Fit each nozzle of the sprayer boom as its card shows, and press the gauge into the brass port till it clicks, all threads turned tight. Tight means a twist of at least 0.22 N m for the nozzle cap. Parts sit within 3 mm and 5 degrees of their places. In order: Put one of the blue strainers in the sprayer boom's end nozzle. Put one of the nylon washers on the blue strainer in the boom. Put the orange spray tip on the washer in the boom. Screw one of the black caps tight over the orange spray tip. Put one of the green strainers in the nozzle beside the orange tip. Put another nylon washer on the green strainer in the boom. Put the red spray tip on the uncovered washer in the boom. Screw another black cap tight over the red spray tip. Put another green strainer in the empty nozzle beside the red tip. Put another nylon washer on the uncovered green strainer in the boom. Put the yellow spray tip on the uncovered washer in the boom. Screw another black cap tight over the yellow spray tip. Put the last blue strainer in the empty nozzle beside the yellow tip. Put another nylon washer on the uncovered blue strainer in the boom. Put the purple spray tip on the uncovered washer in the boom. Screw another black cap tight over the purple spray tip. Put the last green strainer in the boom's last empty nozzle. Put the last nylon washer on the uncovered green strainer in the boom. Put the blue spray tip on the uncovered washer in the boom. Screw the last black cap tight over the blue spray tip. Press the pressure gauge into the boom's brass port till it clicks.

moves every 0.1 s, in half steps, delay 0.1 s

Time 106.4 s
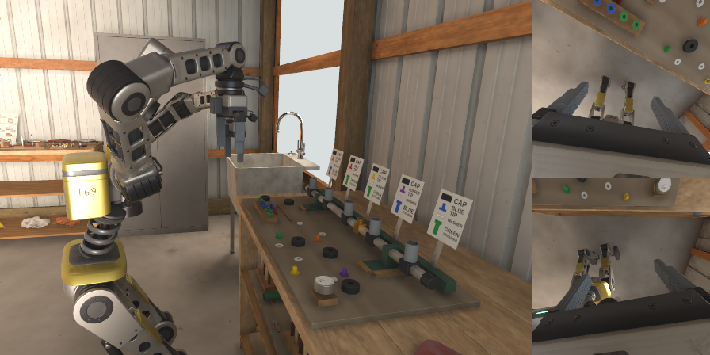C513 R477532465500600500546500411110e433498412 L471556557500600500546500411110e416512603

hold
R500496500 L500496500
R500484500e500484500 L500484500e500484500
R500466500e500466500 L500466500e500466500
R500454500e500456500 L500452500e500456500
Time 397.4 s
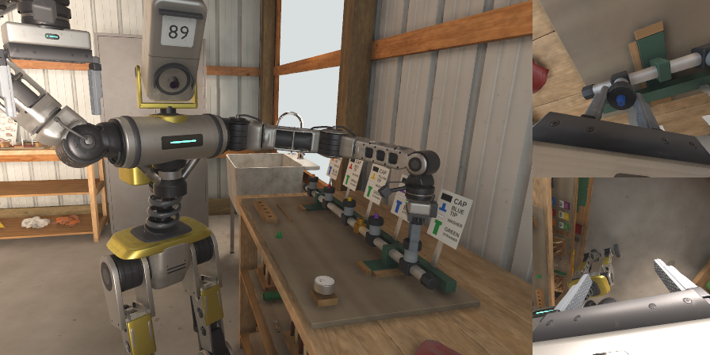C513 R415508393500600500428500431110e351474420 L596592461500600500548500588045e550534517

hold
L498496501502504499500
hold
hold
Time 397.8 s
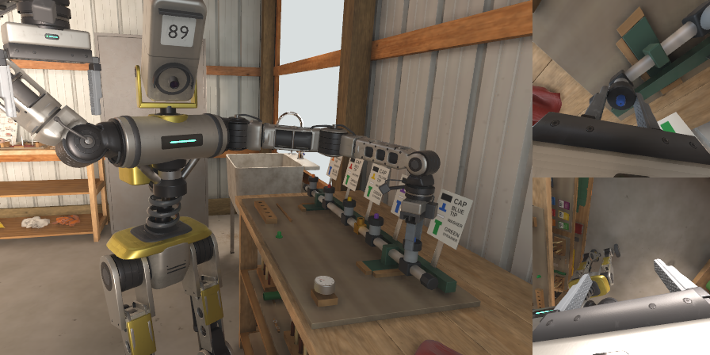C513 R415508393500600500428500431110e351474420 L596592461500600500564500577045e551532517

L498496501502454499512
L500496500502408499500
L500498500502390499500
L500502500501390502500
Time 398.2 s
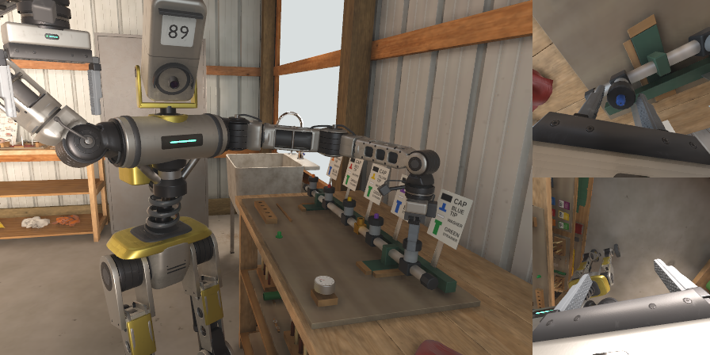C513 R415508393500600500428500431110e351474420 L596591461500600500526500597057e550533517

L500502500500390500500
L498500501500388500500e501498502
L498500501500388500500
L500500500500390500500
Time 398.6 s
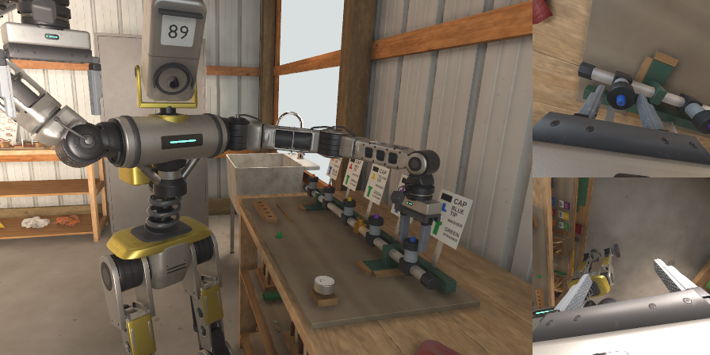C513 R415508393500600500428500431110e351474420 L596592461500600500447500585057e550533517

L500502500500390500500
L500500500500390500500e502498496
L500498500500390500500
L500498500500388500500
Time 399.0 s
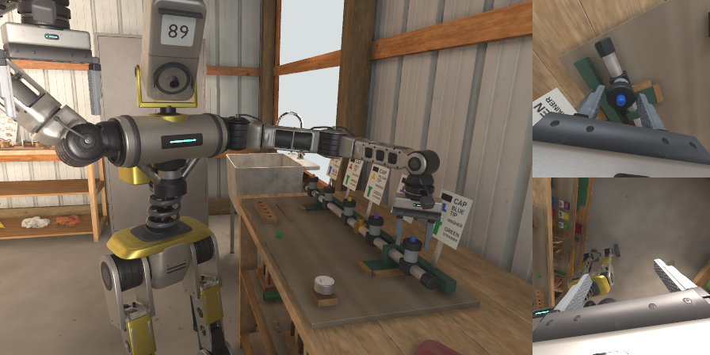C513 R415508393500600500428500431110e351474420 L596592461500600500402500519057e550533517

L500500500500388500500
L501502502500390500500e502494499
L500502500500390500500
L500498500500388500500
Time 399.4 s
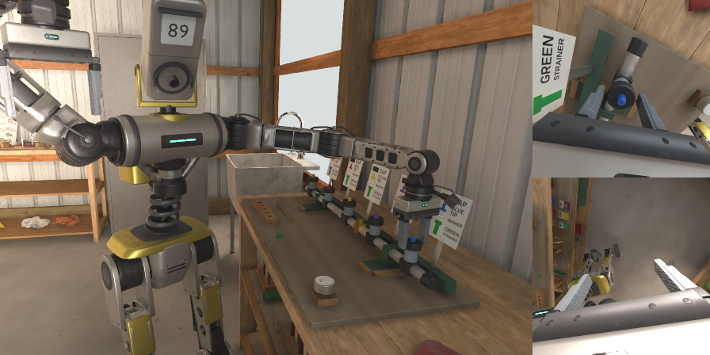C513 R415508393500600500428500431110e351474420 L596592461500600500419500441057e550533517

L500500500498390501500
L500500500500390500500
L500500500500390500500
L500500500500390500500e500496500
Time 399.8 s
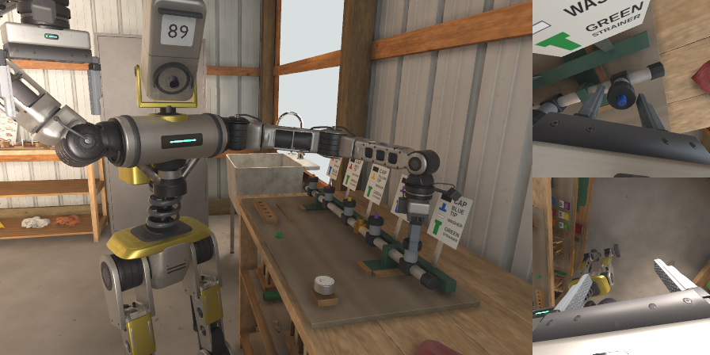C513 R415508393500600500428500431110e351474420 L596592461500600500488500401057e550534517

L500500500500388500500
L500500500500388500500
L500500500500390500500
L500500500500390500500
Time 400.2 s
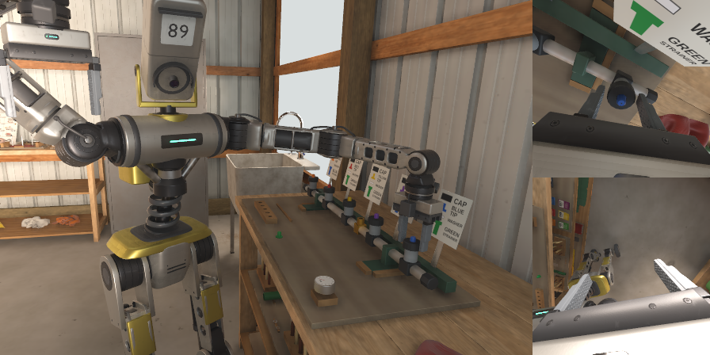C513 R415508393500600500428500431110e351474420 L596592461500600500564500423057e550534517

L500500500500390500500e500496500
L500500500500390500500
L500500500499390498500
L500502500500396500500
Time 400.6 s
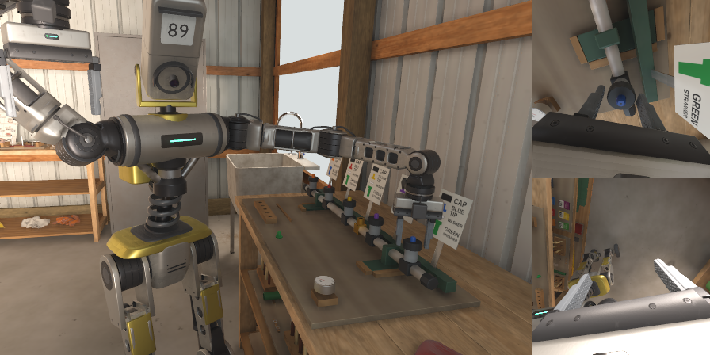C513 R415508393500600500428500431110e351474420 L596591461500600500600500494057e550534517

L500500500500434500500
L500500500500476500500
hold
hold
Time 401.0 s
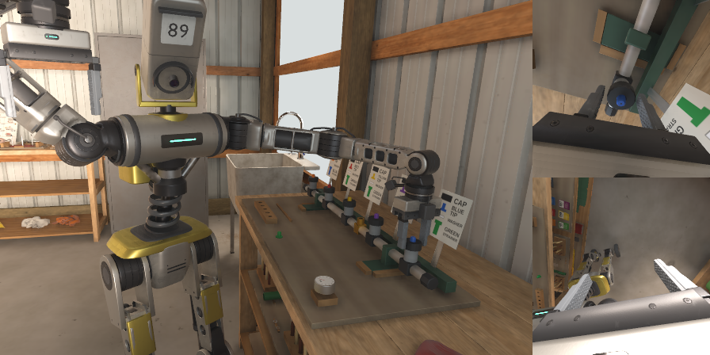C513 R415508393500600500428500431110e351474420 L596592461500600500594500534057e550535517

L500498500500500500481
hold
hold
hold
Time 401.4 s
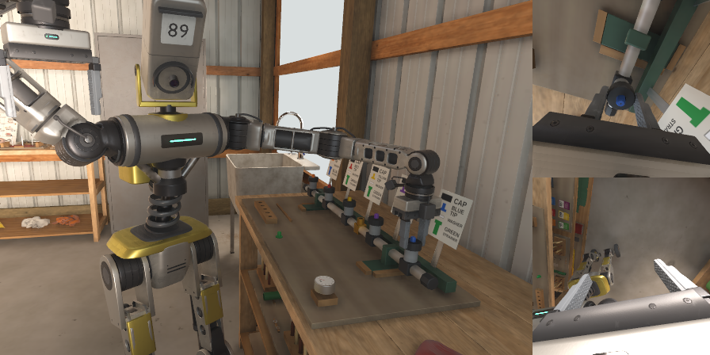C513 R415508393500600500428500431110e351474420 L596592461500600500594500534045e550535517

L500500500500524500500
L500500500500566500500
L500500500500594500490e502492499
L500500500500604500500
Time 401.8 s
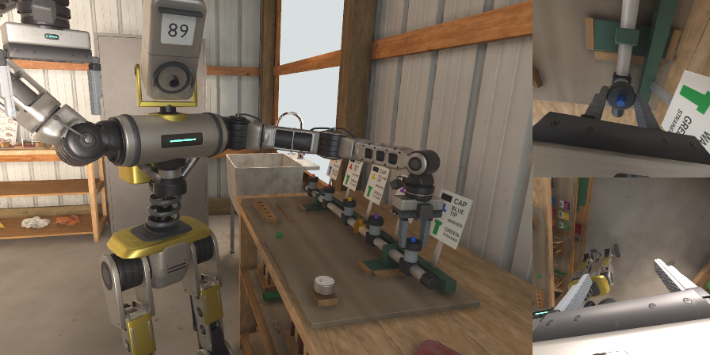C513 R415508393500600500428500431110e351474420 L596592461500600500600500493045e550534517

L500500500500606500500
L500500500500606500500
L500500500500606500500
L499500498500606500500
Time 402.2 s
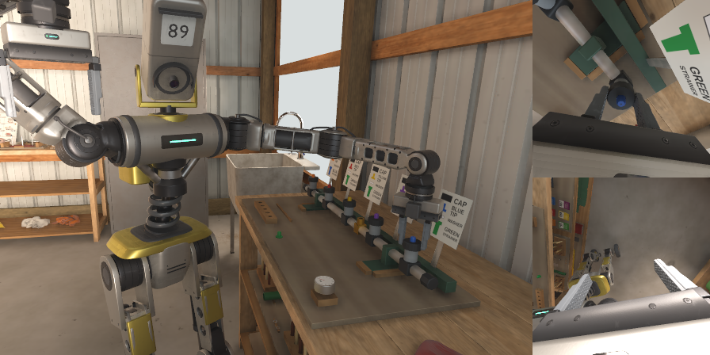C513 R415508393500600500428500431110e351474420 L596592461500600500566500425045e550534517

L499498498500606500500e500494500
L500498500500606500500
L498498501500606500500
L498498501500606500500
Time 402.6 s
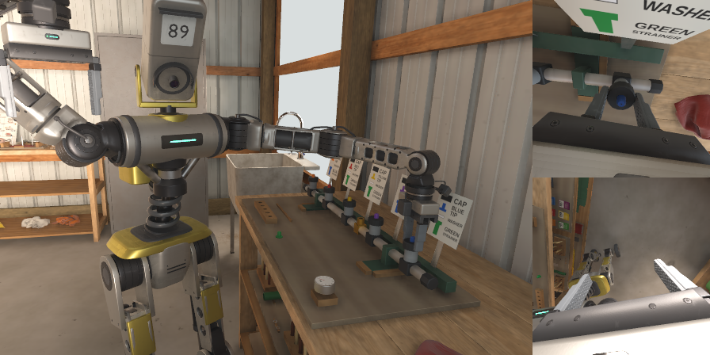C513 R415508393500600500428500431110e351474420 L596592461500600500494500400045e550534517

L498498501500606500500
L498498501500606500500e502494499
L498498501500606500500
L498498501500606500500
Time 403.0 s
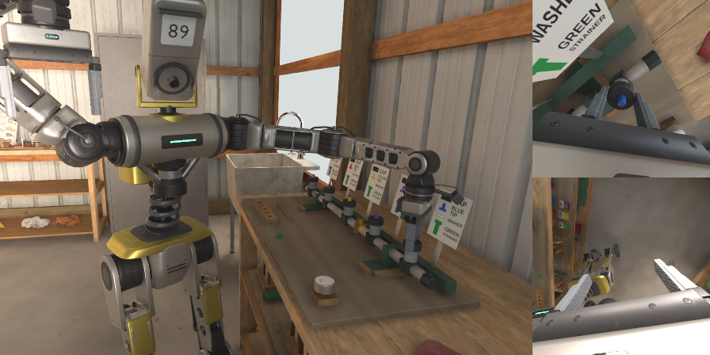C513 R415508393500600500428500431110e351474420 L596592461500600500425500434045e550533517

L498498501500606500500
L498498501500604500500
L498498501500604500500e502494499
L498498501500606500500
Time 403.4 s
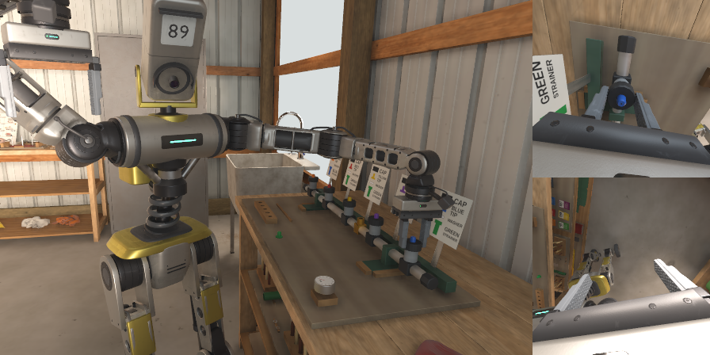C513 R415508393500600500428500431110e351474420 L596592461500600500400500505045e550534517

L498498501500606500500
L500498503500606500500
L501498502500606500500
L501498502500606500500e500494500
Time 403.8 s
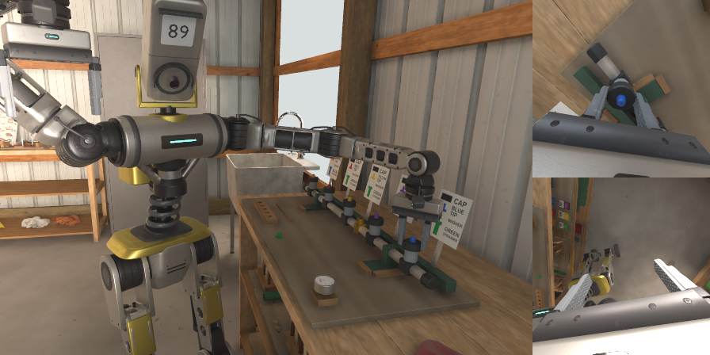C513 R415508393500600500428500431110e351474420 L596592461500600500433500574045e550534517

L500496500500590500500
L500496500500566500500
L497498500500548500500
L498498501500540500500
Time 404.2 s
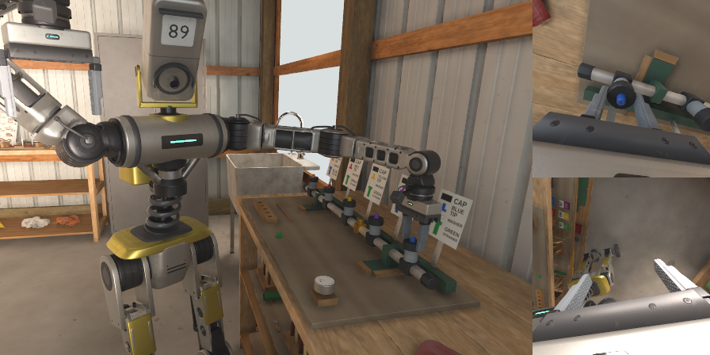C513 R415508393500600500428500431110e351474420 L596592461500600500475500597046e550533517

L498498501500532500500
L500498500500520500500
hold
hold
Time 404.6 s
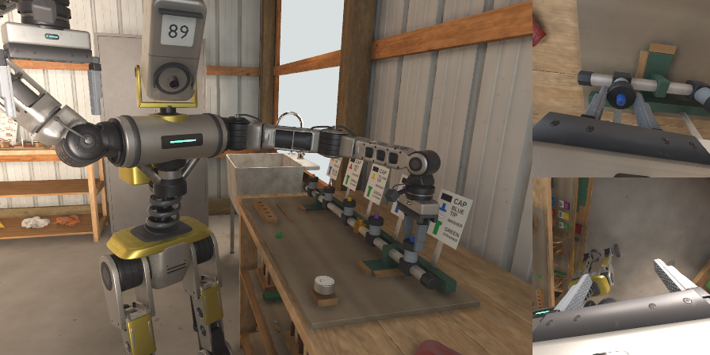C513 R415508393500600500428500431110e351474420 L596592461500600500488500599045e550533517

hold
hold
hold
L498496501
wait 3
L498496501500546500500
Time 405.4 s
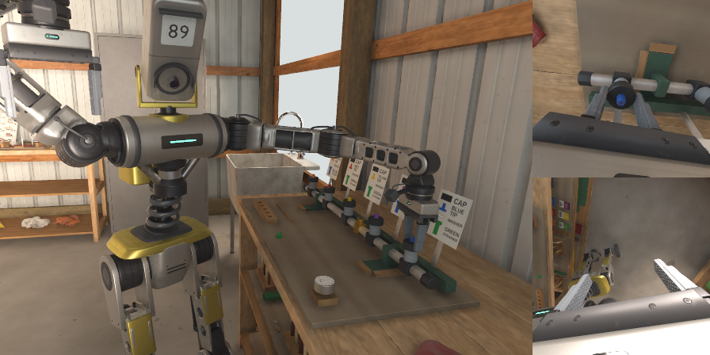C513 R415508393500600500428500431110e351474420 L596592461500600500488500599045e550533517

L498496501500586500500
L498498501500586500500
L500498500500566500500e500490500
L498498501500542500500
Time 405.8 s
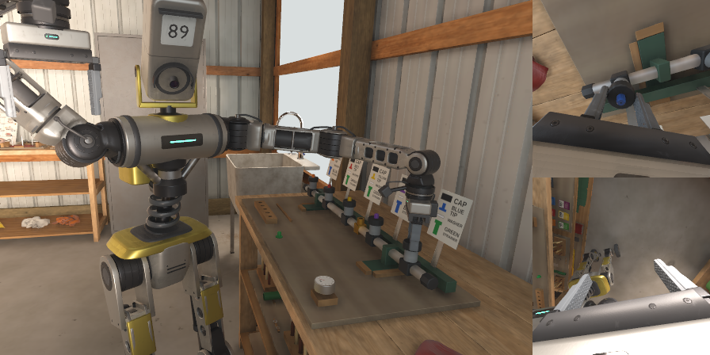C513 R415508393500600500428500431110e351474420 L596592461500600500539500592046e550533517

L500498500500520500500
hold
hold
L500498500500504500517
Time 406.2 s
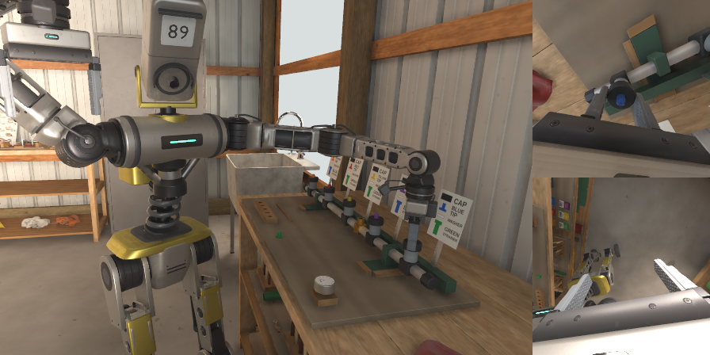C513 R415508393500600500428500431110e351474420 L596592461500600500545500589045e550532517

hold
hold
hold
L500498500
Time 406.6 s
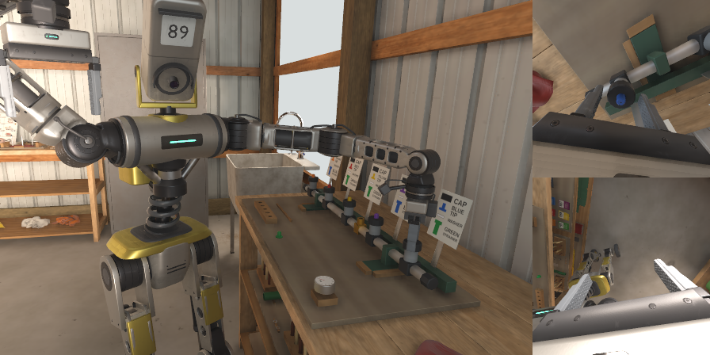C513 R415508393500600500428500431110e351474420 L596591461500600500546500589062e550532517

L498488501
L498476501500494500500
L498460501500464500500
L493454497500434500500
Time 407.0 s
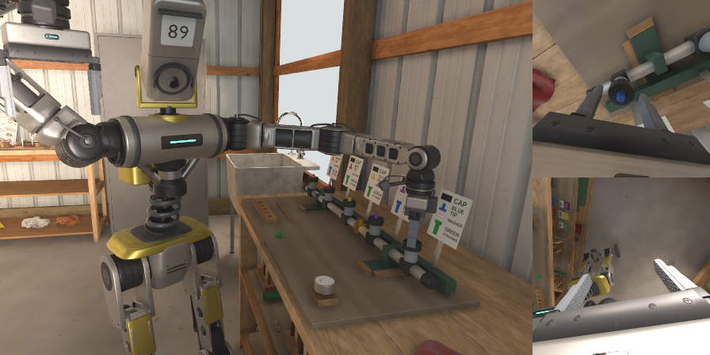C513 R415508393500600500428500431110e351474420 L596586461500600500537500593062e551530518

L475462489500418500500
L454480481500416500500
L444492481500416500500
L443498479501414502500
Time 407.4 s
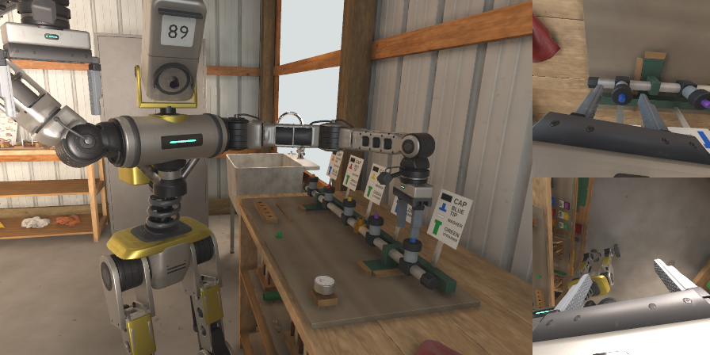C513 R415508393500600500428500431110e351474420 L587581458500600500477500597062e551529520

L443502479501414502500e500496507
L442504477500416500500
L443504479500416500500
L443506479500414500500
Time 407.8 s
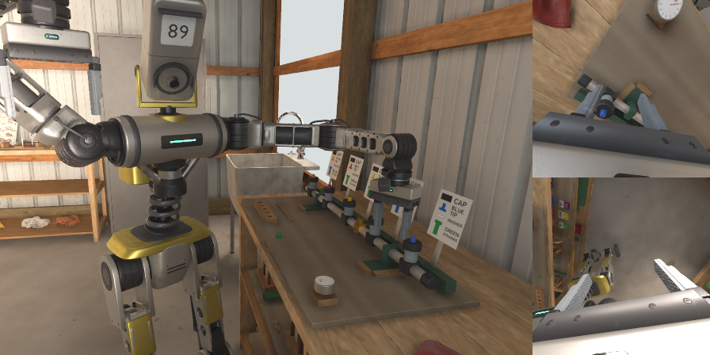C513 R415508393500600500428500431110e351474420 L575581453501600500424500565062e551529521

L443510479500414503500
L443510479498414501500
L443510479500416500500e500498490
L443512479500416500500
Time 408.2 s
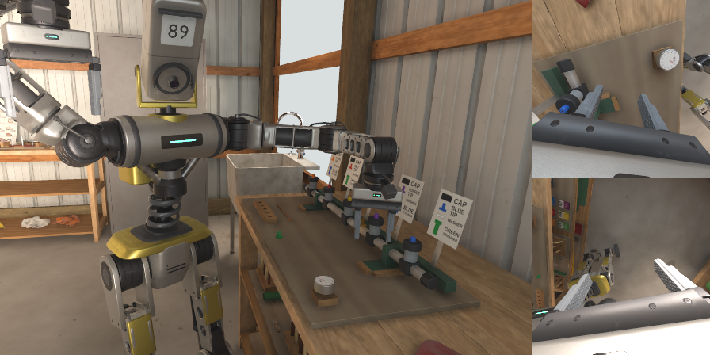C513 R415508393500600500428500431110e351474420 L563584449500600500400500508062e551530520

L445514478498414501500
L446518479500414503500
L446520479501414502500
L446522479500416500500
